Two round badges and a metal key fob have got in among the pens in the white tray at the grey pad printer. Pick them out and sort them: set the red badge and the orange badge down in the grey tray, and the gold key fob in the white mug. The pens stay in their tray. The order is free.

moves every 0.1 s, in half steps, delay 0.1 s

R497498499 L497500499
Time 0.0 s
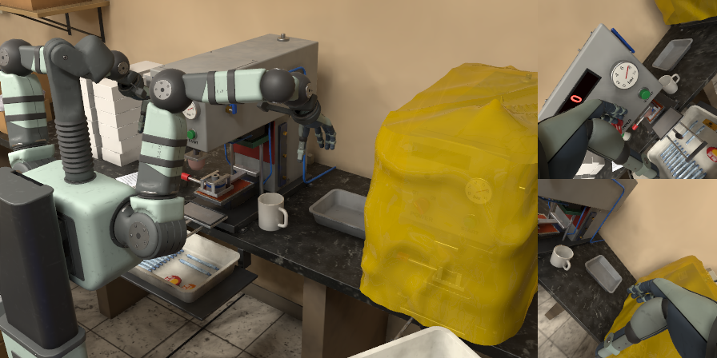C527 R523635548500600500561500579080t513490603i518589604m503590605r489590602e448591528 L424637598499600500439499421081t513510603i518411604m503411605r489410602e345591592

Rm500499500
Ri498500500m500484499r500491501
Ri496500500m500463488r500464495
Ri496500500m501454468r502447472
Ri497500500m502466463r502458456 L497498499
Rr502482465
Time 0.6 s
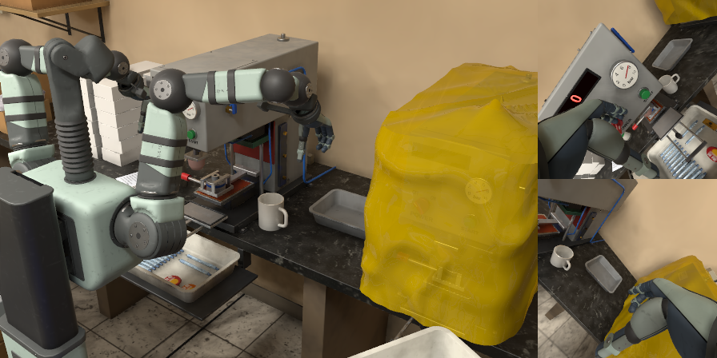C527 R523635548500600500561500579068t513490603i514589604m504551592r489552595e448591528 L424637598499600499439499421081t513510603i518411604m503411605r489410602e345591592

Rr501497483
Rm500499494r500499494
Rm500500496r500500495
R492508503500498500500t500503501i500497501
R486522509500494500500t500507501i500494501e490500502
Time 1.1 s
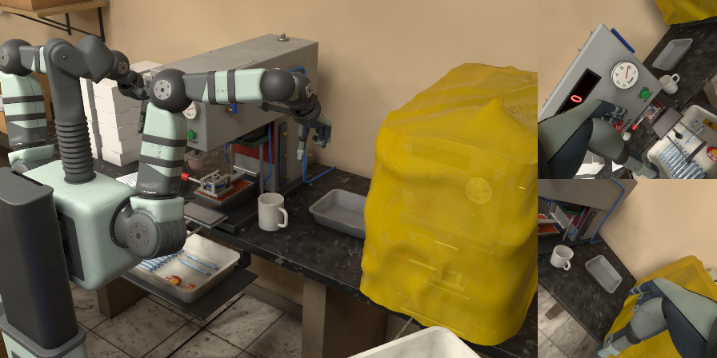C527 R523635548500600500561500579060t513490603i513589604m505537563r491533557e448591528 L424637598499600499439499421081t513510603i518411604m503411605r489410602e345591592

R476542517499490503500t500509499i500491498e486502507
R468560522497484503500t500504500
R461576529497480503500t500503498
R455586535497480503500t500505501i500497501m500500499e487510528
R452590537497478503500t500511500i500491501m500500497r500500498
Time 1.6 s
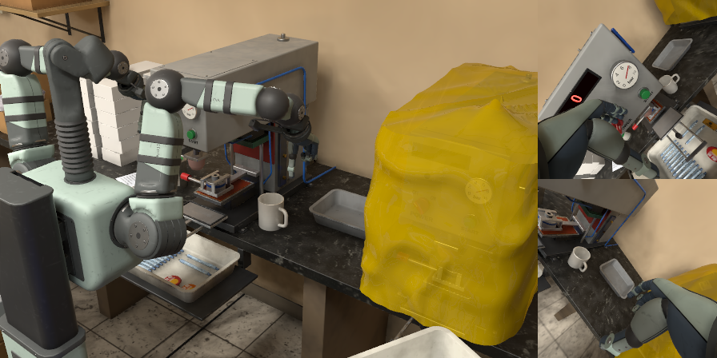C527 R516650554498600498550503587046t513499603i513579602m505537563r491534556e445593533 L424637598499600500439499421081t513510603i518411604m503411605r489410602e345591592

R450590533497478503500t498500498i500501499m501500500r501500500
R453590534495478504500i500504499m500500501r500500501e503516531
R455590535495478504500t499495498r500500501e507510521
R455590535495478504500t501498499e512508515
R453590536495478504500t501499500e518514519
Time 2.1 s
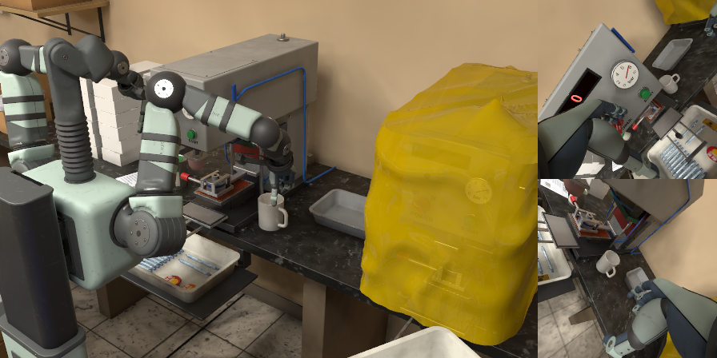C527 R505672563495600494533507594044t511501602i513579603m505537562r492534556e443596540 L424637598499600499439499421081t513510603i518411604m503411605r489410602e345591592

R453590536497476503500t500499500e524514515
R452590537497478503500t501500500e532510507
R451588535496478501500e537508504
R448586532498478501500e539514509
R448586532498478501500e545524518
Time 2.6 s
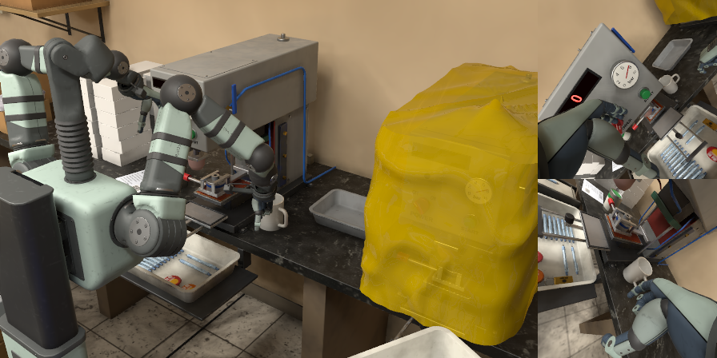C527 R491699574494599488510513599045t513500602i513579603m505537562r492534556e450599543 L424637598499600499439499421081t513510603i518411604m503411605r489410602e345591592

R452588537496478501500e546538532
R458588543493480505500
R464590547492480507500e542562551
R459588545494482506500e540562545
R447582536498484505500e528560541
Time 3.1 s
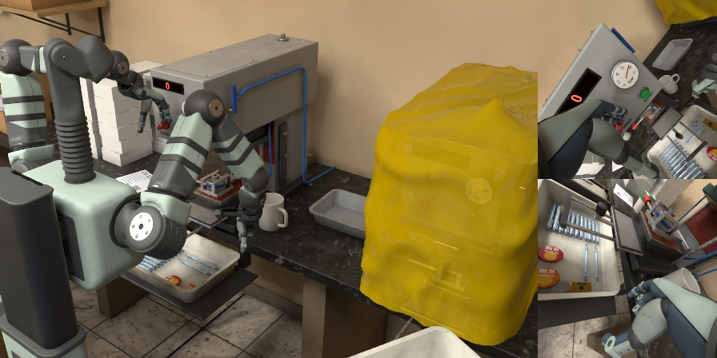C527 R480721583493598482492517598045t513500602i513579603m505537562r492534556e461610553 L424637598499600499439499421081t513510603i518411604m503411605r489410602e345591592

R427564516507488502500e516542528
R410542492516492496500e504522516
R404524475519498493500e502510506
R408516469521500493500e503512508
R422514473519502493500e512520509
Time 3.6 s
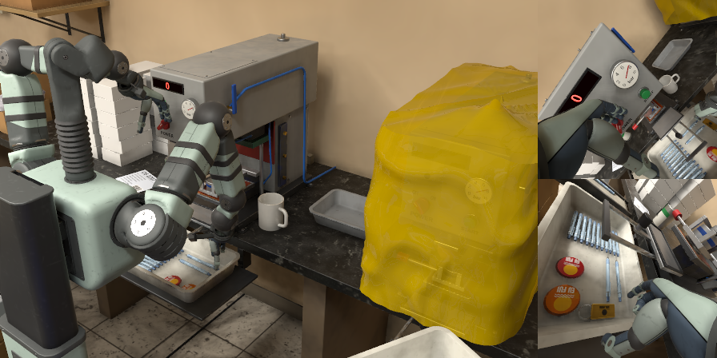C527 R458737586496599490483509598045t513500602i513579603m505537562r492534556e465619559 L424637598499600499439499421081t513510603i518411604m503411605r489410602e345591592

R434516477515502495500e504526518
R444526486509502497500e502538525
R449540495506500498500e512554528
R458544500e521560522
R469538503e512550517
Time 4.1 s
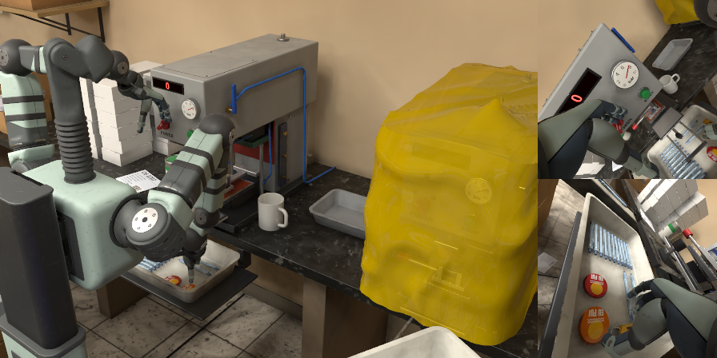C527 R443743582500600500484500599045t513500602i513579603m505537562r492534556e467628564 L424637598499600499439499421081t513510603i518411604m503411605r489410602e345591592

R482526502e500532513
R491514499e496518508
R496504499e497508503
Re499498503
hold
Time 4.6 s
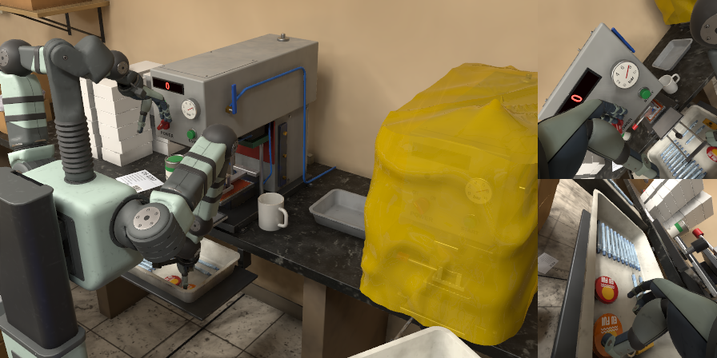C527 R439750583500600500484500599045t513500602i513579603m505537562r492534556e468636567 L424637598499600499439499421081t513510603i518411604m503411605r489410602e345591592

hold
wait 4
R499498496
hold
hold
R501500497
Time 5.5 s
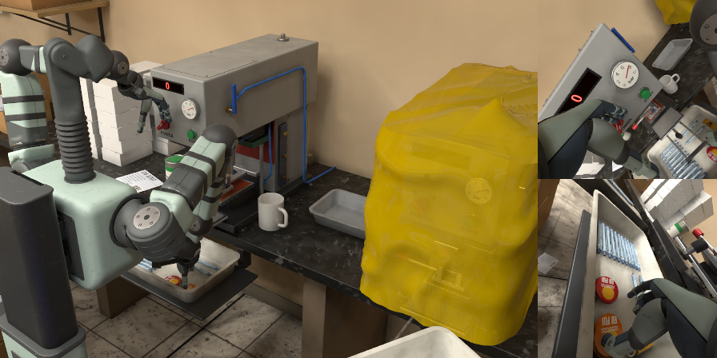C527 R439750582500600500484500599045t513500602i513579603m505537562r492534556e468636567 L424637598499600499439499421081t513510603i518411604m503411605r489410602e345591592

R507502489
R513508483500502500500
R515516477
R517522477
R511522483
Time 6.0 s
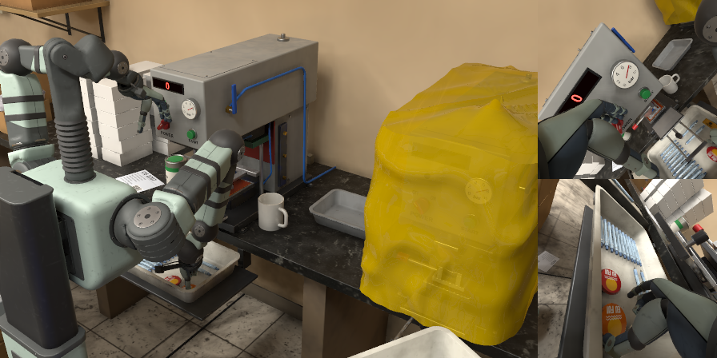C527 R441752580500600500484500599045t513500602i513579603m505537562r492534556e472639566 L424637598499600499439499421081t513510603i518411604m503411605r489410602e345591592

R504518492
R499510498
R500506500t498500500
hold
hold
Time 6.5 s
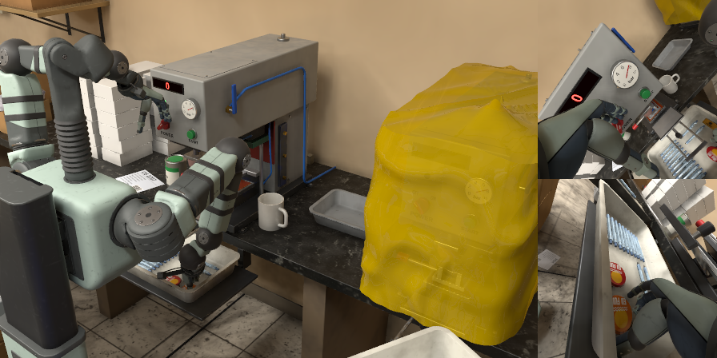C527 R442755577500600500485500599045t513500601i513579603m505537562r492534556e476644565 L423637598499600499439499421081t513510603i518411604m503411605r489410602e345591592

hold
Rt500504496i500496496
Rt500505494i500495494
Rt500505494i500495494
Rt500505494i500496494
Rt500505495i500495495
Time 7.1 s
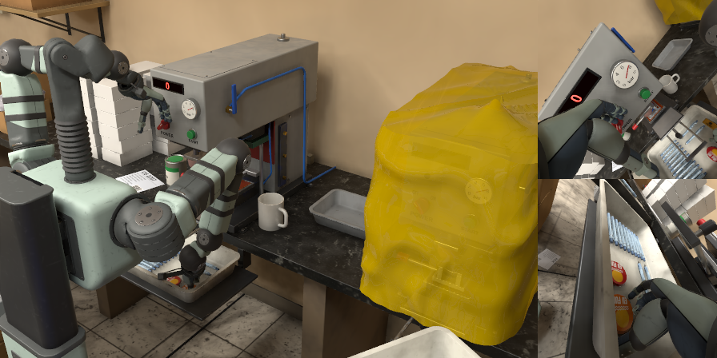C527 R443756578500600500484500599038t513505596i513574597m505537562r492534556e476645566 L424637599499600499439499421081t513510603i518411604m503411605r489410602e345591593

Rt500505496i500495496
Rt500505498i500496498
Rt500504499i500496499
Rt501505500i501495500
Rt501505500i501495500
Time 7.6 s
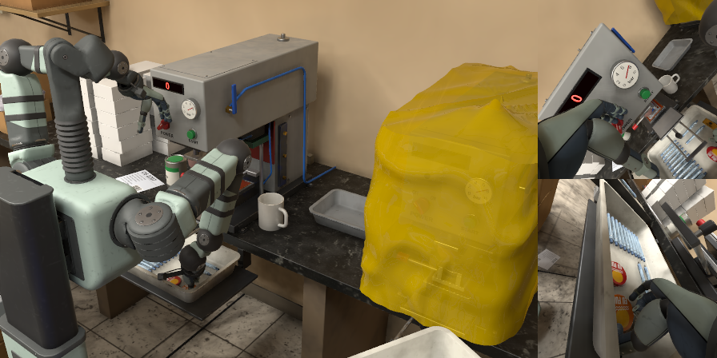C527 R443756578500600500484500599027t513512591i513567591m505537562r492534556e476645565 L424637598499600499439499421081t513510603i518411604m503411605r489410602e345591592

Ri501495500
Ri500495500
Ri500495500
Rt500501500i500495500
Rt500503500i500495500
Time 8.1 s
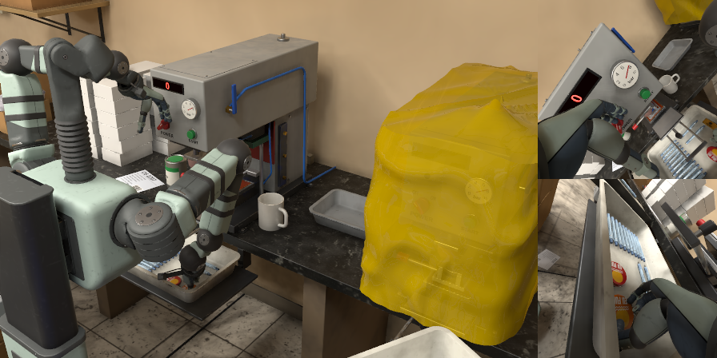C527 R443756578500600500484500599018t514517591i514560591m505537562r492534556e476645565 L424637598499600499439499421081t513510603i518411604m503411605r489410602e345591592

Rt500504500i500495500
Rt501504500i501495500
Rt501504500i501495500
Rt501504500i501495500
Rt500504500i500495500
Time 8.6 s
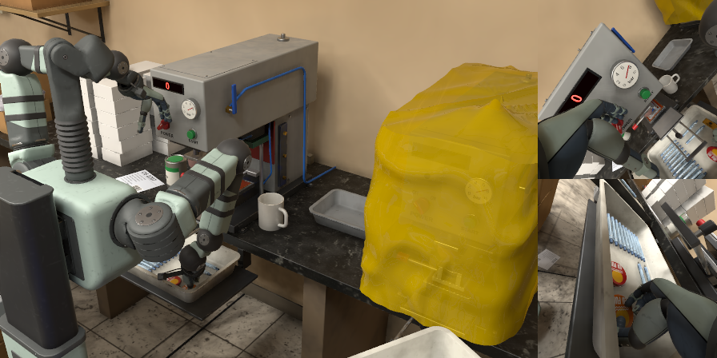C527 R443756578500600500484500599009t514522591i515552592m505537562r492534556e476645565 L424637598499600499439499421081t513510603i518411604m503411605r489410602e345591592

Rt500504499i500495500
Rt500504500i501495500
Rt500503500i501495500
Rt500503500
Rt500504500
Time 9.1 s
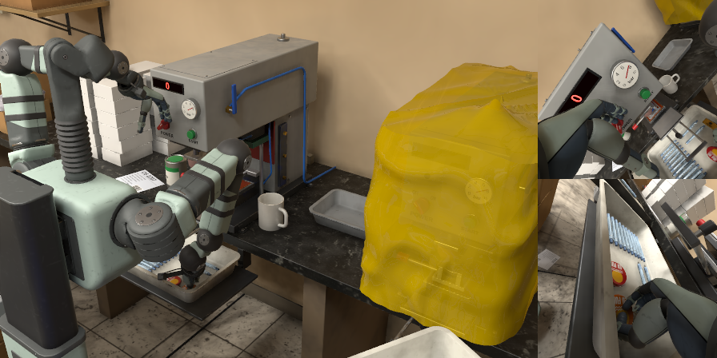C527 R443756578500600500484500599001t515527591i516545592m505537562r492534556e476645565 L424637598499600499439499421081t513510603i518411604m503411605r489410602e345591592

Rt500505500
R499502498t500505500
R499504498t500505499
R499504498t500501499i500499499
R499504498t500502498i500497498m500500499r500500499
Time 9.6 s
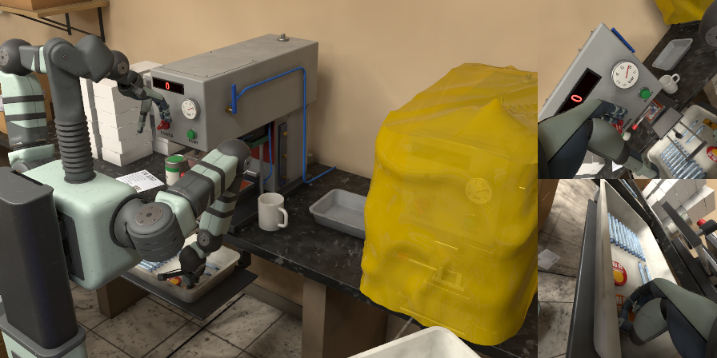C527 R443756578500600500484500599000t515533591i516543592m505537562r492534556e476646566 L424637598499600499439499421081t513510603i518411604m503411605r489410602e345591592

Rt501505496i501494496m500500497r500500498
Rt502509495i502491495r500500497
Ri502491495m500500497
R499500498m500500497r500500498
Rr500500498
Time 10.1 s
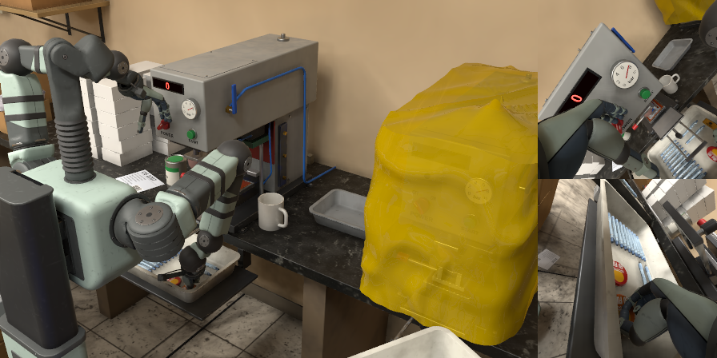C527 R442757578500600500484500599000t515533590i516541591m505537559r492534553e476646566 L424637598499600499439499421081t513510603i518411604m503411605r489410602e345591592

Rt502510495m500500497r500500498
Rr500500498
Rm500500498r500500498
R499500498m500500498r500500498
Rt501507498i501495498
R499498498t499493507i498510507m500500502r500500502
R499494498t499477510i497527511m500500506r500499505
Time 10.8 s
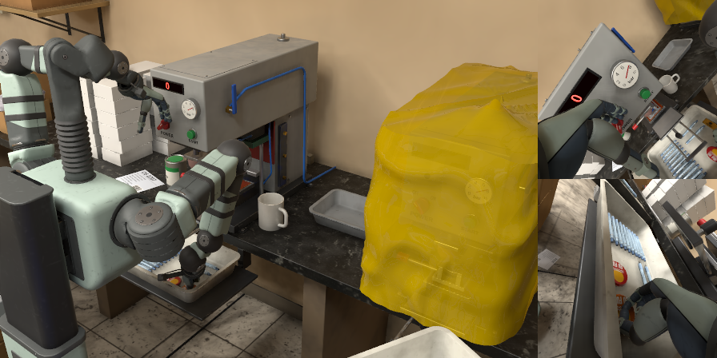C527 R442756578500600500484500599000t515534591i516542592m505537554r492534549e476646566 L424637598499600499439499421081t513510603i518411604m503411605r489410602e345591592

R499492498t497470510i496536510m500500508
R501492497t498469506i497536505m500500505r500500504
R501494497t498469501i498534500m500500503
R501492497t500477499i499516499r500501502
R499484498t501496500i500499501
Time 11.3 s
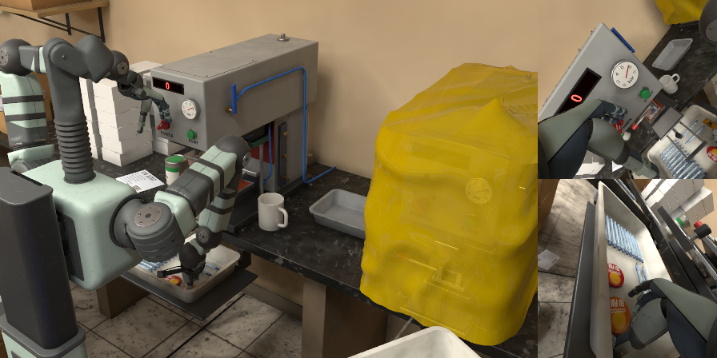C527 R443754577500600500484500599046t512500601i512582602m505537562r492533555e476643565 L424637598499600499439499421081t513510603i518411604m503411605r489410602e345591593

R499480498t501506501i501492502
R499480498t499508501
R499484498i500497500
R500492500t500502500
hold
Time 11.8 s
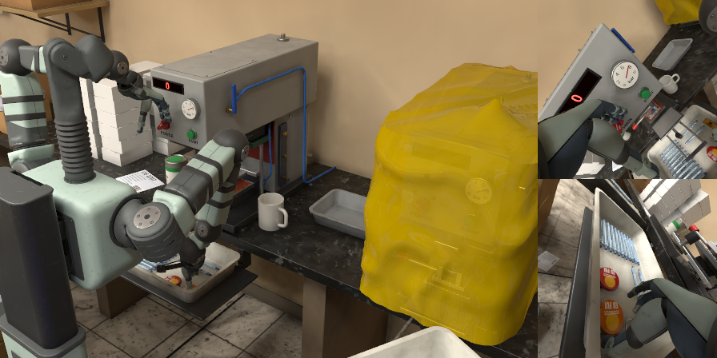C527 R443749577500600500484500599046t511499602i513579603m505537563r492534556e475638564 L424637598499600500439499421081t513510603i518411604m503411605r489410602e345591592

hold
R499498498
hold
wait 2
R501512496
R501524496
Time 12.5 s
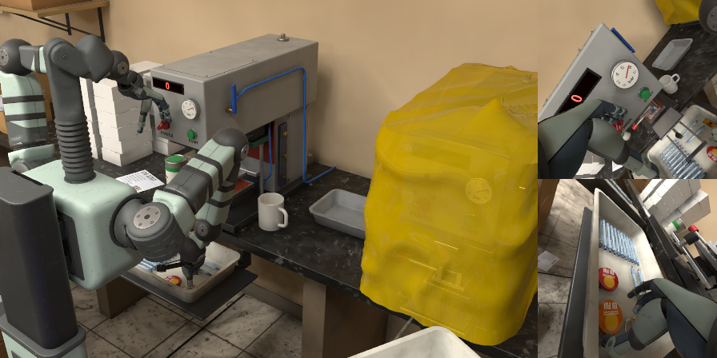C527 R443749578500600500484500599045t512500602i513579602m505537563r492534556e474637564 L424637598499600499439499421081t513510603i518411604m503411605r489410602e345591592

R501528496
R499522496
R497514499
R497508499
Rt499500500
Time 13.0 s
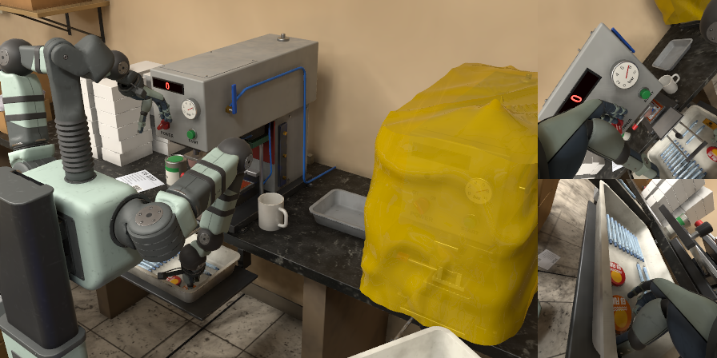C527 R443755577500600500484500599045t512500602i513579602m505537563r492534556e477645565 L424637598499600499439499421081t513510603i518411604m503411605r489410602e345591592

Rt501500500
Rt501500500
hold
Rt501501498i500498498
R500504500t501505494i500495494
R500506500t501505494i500495494
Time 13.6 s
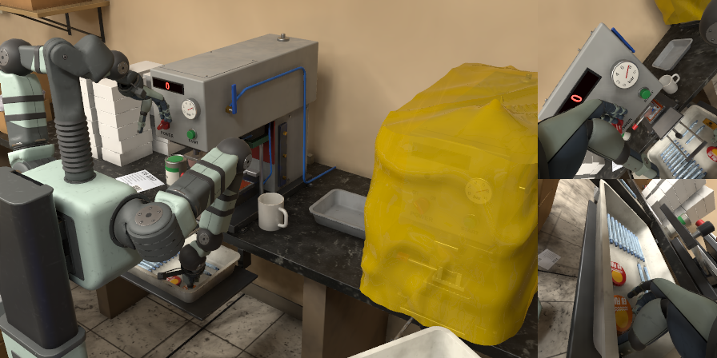C527 R443755577500600500484500599044t512500601i513578602m505537563r492534556e476645565 L424637598499600499439499421081t513510603i518411604m503411605r489410602e345591592

R499506498t500505494i500496494
R499506498t499504494i500496494
R499506498t499504496i500495496
Rt499504498i500495498
Rt499502500i500498501
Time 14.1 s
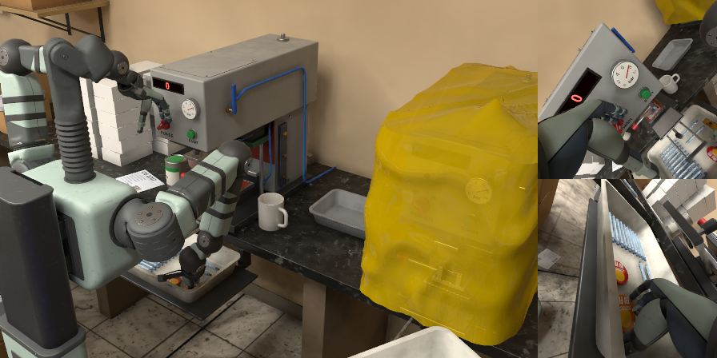C527 R443757577500600500484500599032t514508592i513570592m505537563r492534556e477647565 L424637598499600499439499421081t513510603i518411604m503411605r489410602e345591592

Rt500504500i501496500m500500498r500500498
Rm500500497
R499500498r500500497
Rm500500498
R499500498
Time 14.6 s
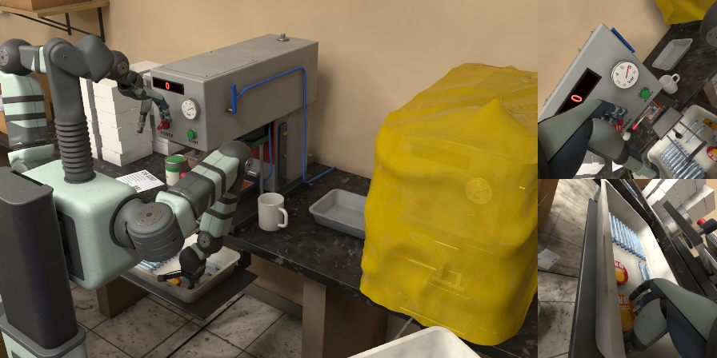C527 R443757577500600500484500599030t513509591i513569592m505537560r492534553e477647565 L424637598499600499439499421081t513510603i518411604m503411605r489410602e345591592

Rt500505499i500495499m500500498r500501498
hold
Rt500506499i500494499m500500498r500501498
R499498498t500507499i501492499m500500498
R499496498t500509498i501490497m500500498r500500498
R500492500
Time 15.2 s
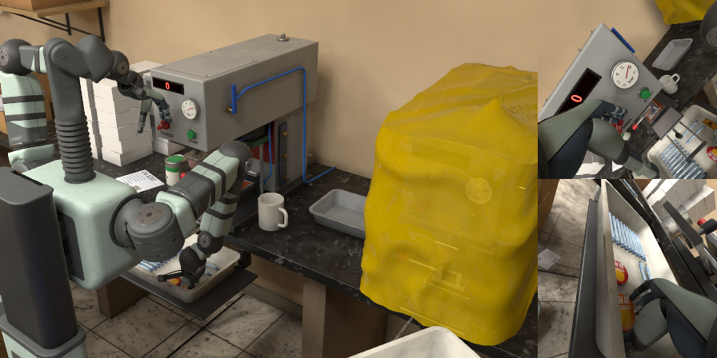C527 R443757577500600500484500599030t514510591i513570592m505537557r492535550e477647565 L424637598499600499439499421081t513510603i518411604m503411605r489410602e345591592

R500486500t500510498i502489497m500501498r500501498
R499474498
R500460500t499511498i502487497m500501498
R512444510500506500500
R528430524502514499500
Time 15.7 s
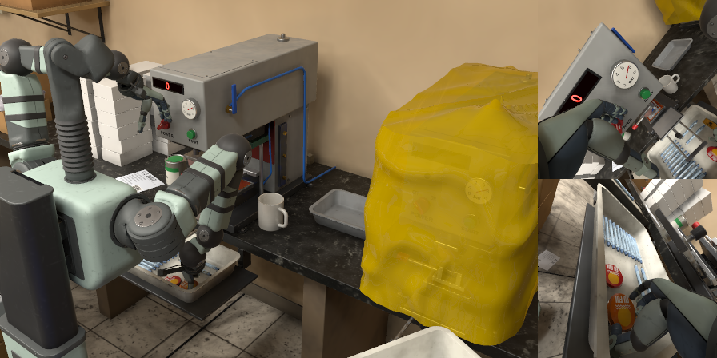C527 R443751577500600500484500599030t514511592i513570592m505538554r492536548e476640564 L424637598499600499439499421081t513510603i518411604m503411605r489410602e345591592

R549428536504520499500
R567436539504526501500
R586446537506528500500
R596454531506526500500
R601462525506526500500
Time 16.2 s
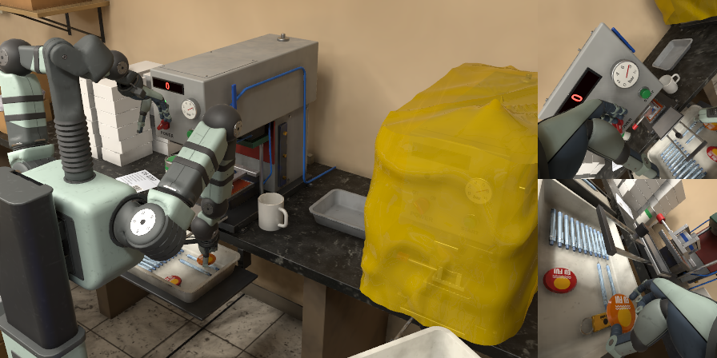C527 R455736585500600503501497600030t514511592i513570592m505538553r492536548e471619555 L423637598499600499439499421081t513510603i518411604m503411605r489410602e345591592

R602466523508526497500
R602468523508526497500
R600470524508526497500
R601470525508526497500
R602472529506526498500
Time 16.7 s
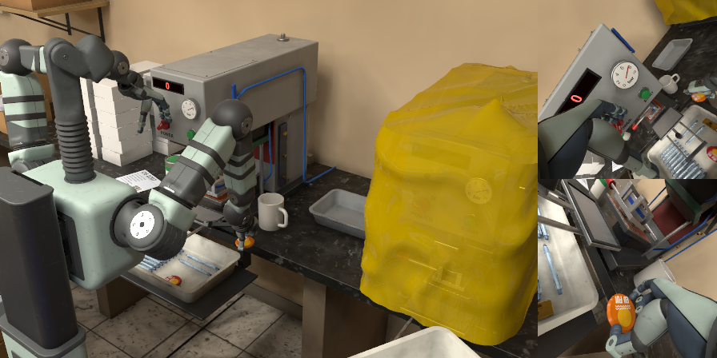C527 R485725593503600510527490596030t514511592i513570592m505538553r492536548e478613545 L424637598499600499439499421081t513510603i518411604m503411605r489410602e345591592

R601472532506526498500
R599472532507526495500
R596474536507526495500
R595474538507526495500
R595474540507524495500
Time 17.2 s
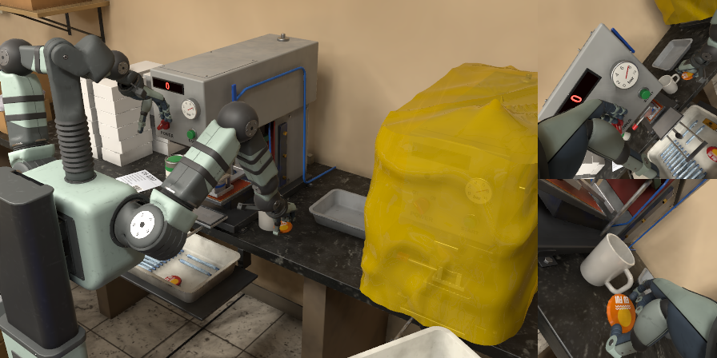C527 R512719602508599514549484586030t514511592i513570592m505538553r492536548e481614543 L424637598499600499439499421081t513510603i518411604m503411605r489410602e345591592

R597474539507524495500
R595478540507526495500
R596482542506526494500
R594488543506526494500
R595496545506526494500
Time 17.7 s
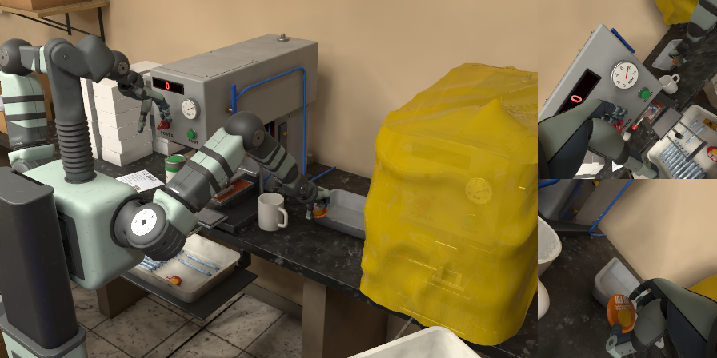C527 R539713613515597517567477571030t514511592i513570592m505538553r492536548e484622547 L424637598499600500439499421081t513510603i518411604m503411605r489410602e345591592

R588504543506524494500
R580508539506520494500
R560508531504514494500
R541506519504510494500
R520502510502506495500
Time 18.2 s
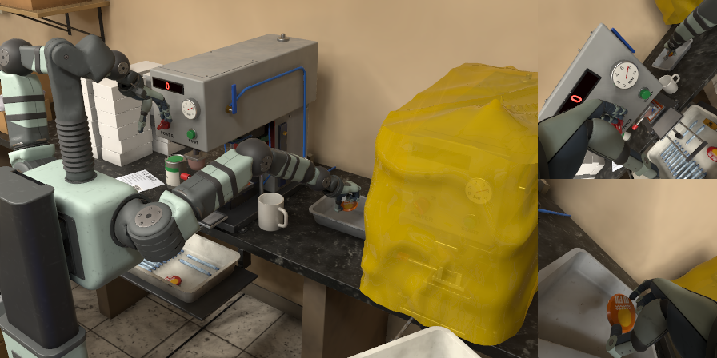C527 R561714624523596517577472557030t514511592i513570592m505538553r492536548e488643555 L424637598499600499439499421081t513510603i518411604m503411605r489410602e345591592

R508500504
hold
Rt501511497m500500499r500500499
hold
hold
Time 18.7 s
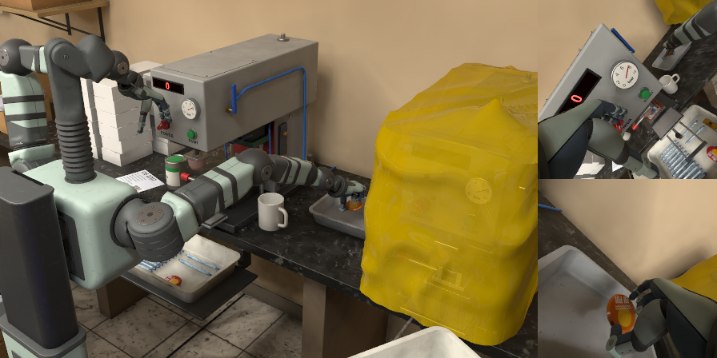C527 R565715626526595517579469554030t514511592i513570592m505538553r492536548e489648556 L424637598499600500439499421081t513510603i518411604m503411605r489410602e345591592

hold
hold
R497496497
hold
R497496499
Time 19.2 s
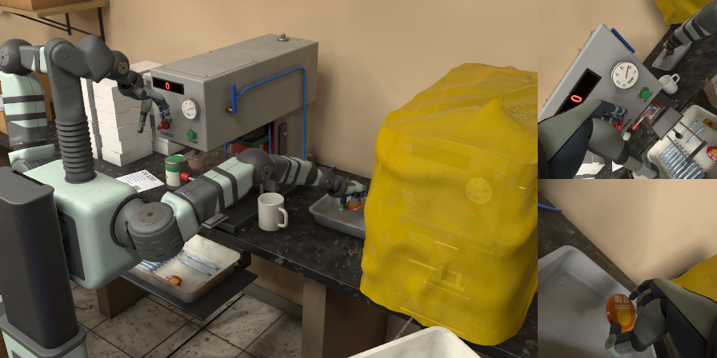C527 R565715626526595517579469554030t515511592i513570592m505538552r492536547e488648556 L424637598499600499439499421081t513510603i518411604m503411605r489410602e345591592

hold
hold
R504514499
R508530499503500501500
R508548499
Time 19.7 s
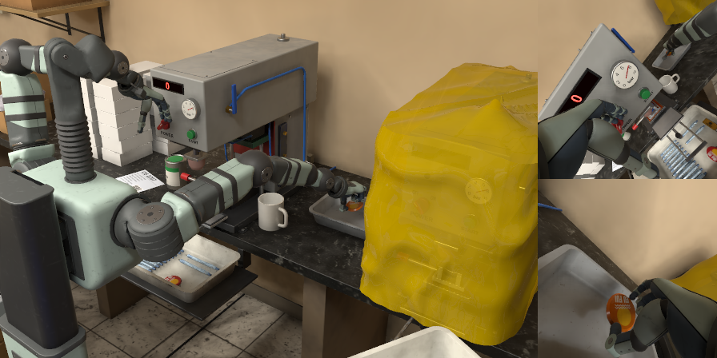C527 R566717626526595517579469554030t515511592i513570592m505538552r492536547e489649557 L424637598499600499439499421081t513510603i518411604m503411605r489410602e345591592

R504556501
R499550498
R497532499
R497516499
R497508497t498510497
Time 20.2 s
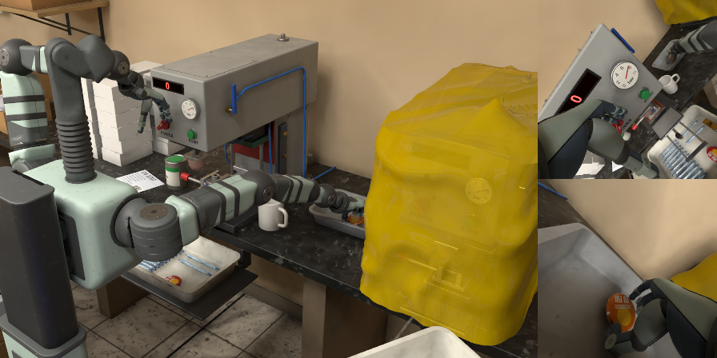C527 R567729627525595518579469553030t515511592i513570592m505538552r492536547e490662557 L424637598499600499439499421081t513510603i518411604m503411605r489410602e345591592

R497502497
hold
hold
R497494497t499505499i500493499
R497492497t501500500i500499500
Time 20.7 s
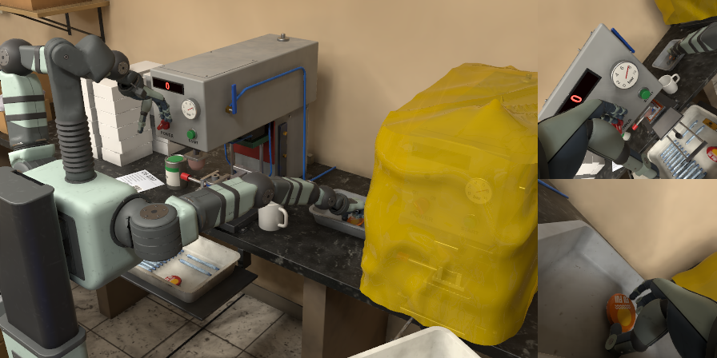C527 R567730627525595518579469553030t514511592i513570592m505538552r492536547e489664557 L424637598499600499439499421081t513510603i518411604m503411605r489410602e345591592

R497488497t500499500i500501501
R497486497
R497480497t500498500i500502502
R497474499t499494505i500505506m500499504r500499504
R497462499t499491508i500508509m500500505
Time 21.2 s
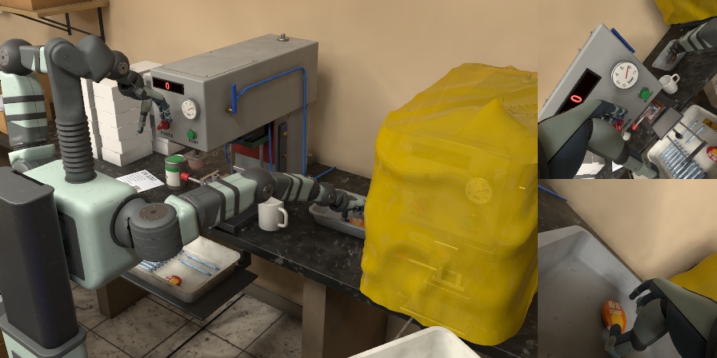C527 R567726626525595518579469553033t514509592i513572594m505538553r492536547e490661557 L424637598499600499439499421081t513510603i518411604m503411605r489410602e345591592

R492452496t498491509i500505508m500500505r500499504
R473438489497492503500t499495505i500502503m500500505r500499504
R448434480495482504500m500499504r500499504
R423446470494474506500m500499504
R408470463494472506500r500500502
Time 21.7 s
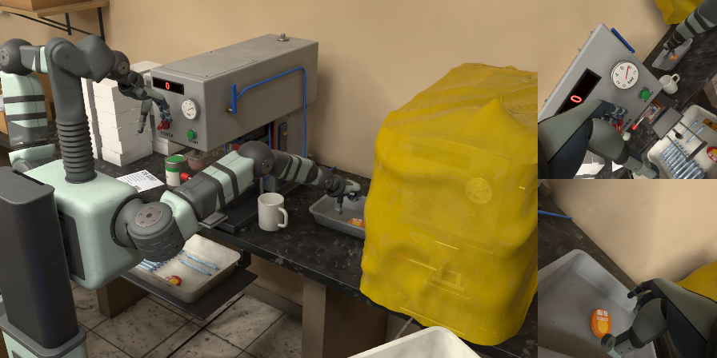C527 R560713624522596518574472560045t513500602i513579603m505537561r492534554e489642554 L424637598499600499439499421081t513510603i518411604m503411605r489410602e345591592

R402492459494470506500
R402506457494470506500
R403516454492470507500
R402522452493472505500
R403522454493472505500
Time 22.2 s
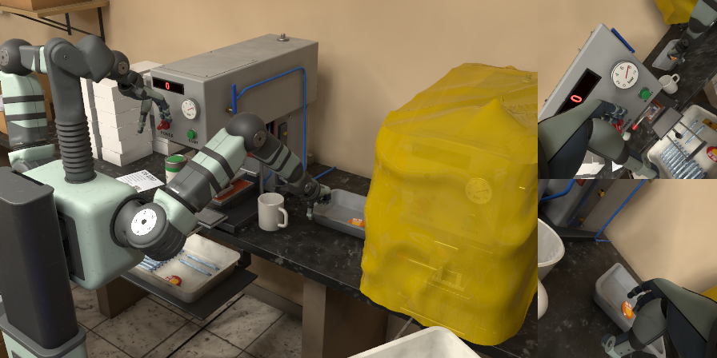C527 R534713613512598517557479580045t513500602i513579602m505536562r492534555e485621545 L424637598499600499439499421081t513510603i518411604m503411605r489410602e345591592

R403522454493472505500
R403522454493470505500
R402522457493470505500
R402522459492472503500
R401524461492472503500
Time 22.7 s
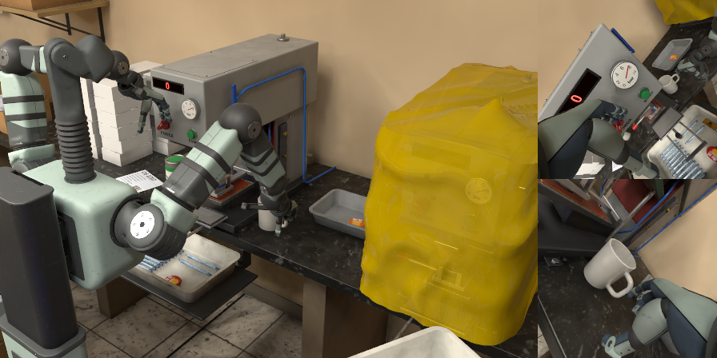C527 R507719601504599514534486593045t513500602i513579602m505536562r492534555e482614541 L424637598499600499439499421081t513510603i518411604m503411605r489410602e345591592

R402524463492472503500
R402524463494472502500
R400524466494472502500
R399524468492472501500
R398524471492472501500
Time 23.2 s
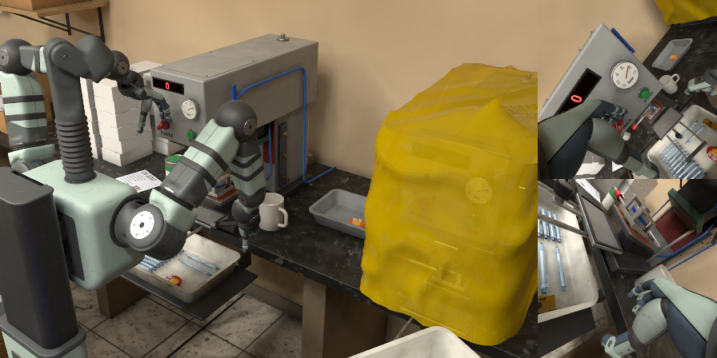C527 R484725592500600509512491599045t513500602i513579602m505536562r492534555e479613543 L424637598499600499439499421081t513510603i518411604m503411605r489410602e345591592

R396526470494472500500
R397528469494472500500
R403534467494470500500
R410542462496472499500
R414550461497474499500
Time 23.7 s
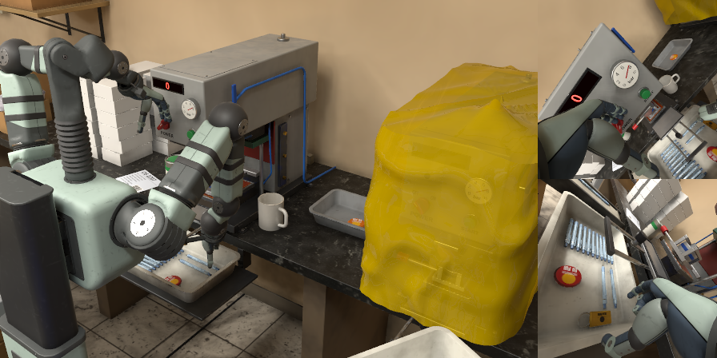C527 R454733583499600502483498599045t513500602i513579602m505536562r492534555e475617551 L424637598499600499439499421081t513510603i518411604m503411605r489410602e345591592

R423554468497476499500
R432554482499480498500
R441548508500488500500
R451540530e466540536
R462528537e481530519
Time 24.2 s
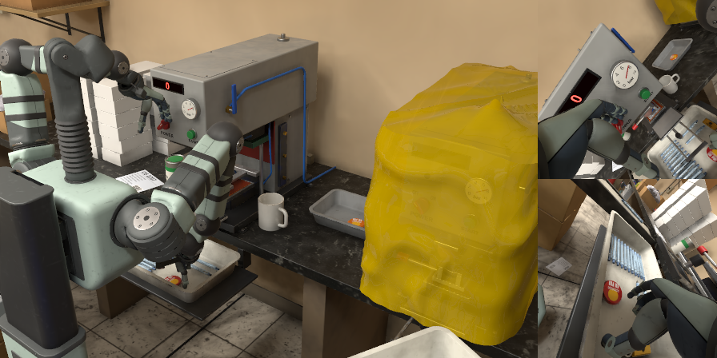C527 R436747580500600500466500594045t513500602i513579602m505536562r492534555e471633564 L424637598499600499439499421081t513510603i518411604m503411605r489410602e345591592

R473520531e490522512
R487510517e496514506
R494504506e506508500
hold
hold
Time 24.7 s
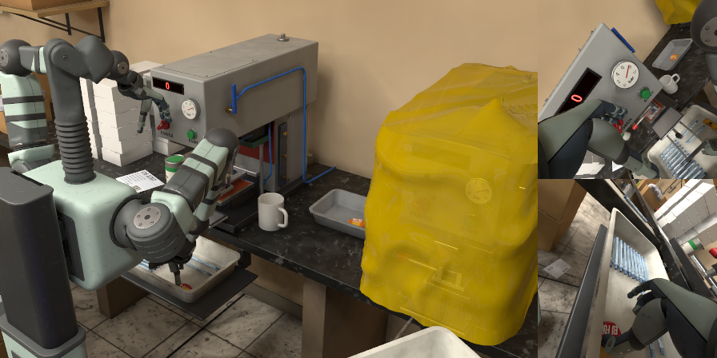C527 R431751585500600500467500594045t513500602i513579602m505536562r492534555e469639567 L424637598499600499439499421081t513510603i518411604m503411605r489410602e345591592

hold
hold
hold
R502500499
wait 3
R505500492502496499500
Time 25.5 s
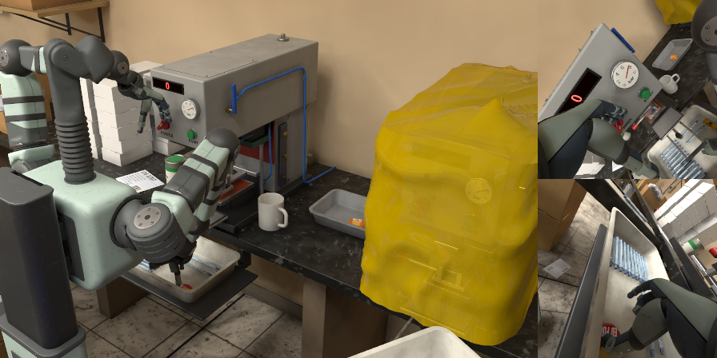C527 R431751586500600500467500594045t513500602i513579602m505536562r492534555e469639567 L424637598499600499439499421081t513510603i518411604m503411605r489410602e345591592

R510502486502490499500
R518504479500484500500
R521504475500480500500
R522504473500480500500
R522506473500482500500
